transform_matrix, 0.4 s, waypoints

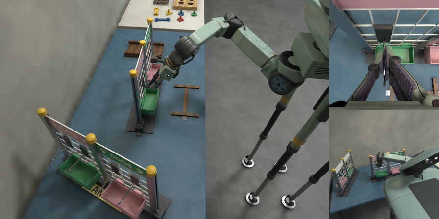R 808 79 236, 54 1 -84, 1 -100 0, 3. Base. Camera 661 826 931, 8 -66 -75, -99 -13 0
matrix: 0.841 0.015 0.541 0.808 0.010 -1.000 0.011 0.079 0.541 -0.004 -0.841 0.236; gripper: 0.003
base: 0.000 0.000 0.000

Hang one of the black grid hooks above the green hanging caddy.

matrix: 0.841 0.015 0.541 0.823 0.011 -1.000 0.011 0.078 0.541 -0.004 -0.841 0.235; gripper: 0.000
